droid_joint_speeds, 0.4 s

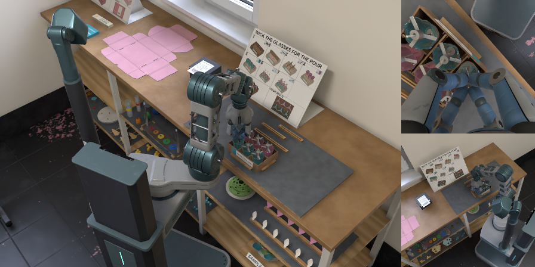R joints 66 -63 0 129 0 52 -70, 408 -161 103, 0 0 -100, 37 93 0, 8, tips 0 -14 156, 14 0 157, 0 13 157, -13 0 157. Torso joints 541. Base. Camera -783 -666 1385, 62 35 -70, 46 -89 -4

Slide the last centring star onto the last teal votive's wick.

[0.00, 0.01, 0.06, 0.04, 0.00, -0.10, 0.00, 1.00, 0.000, 0.000, 0.000, -0.002, 0.000, -0.004, 0.000, 0.000, 0.000, 0.000, 0.000, 0.000, 0.000, 0.000, 0.000, 0.000]
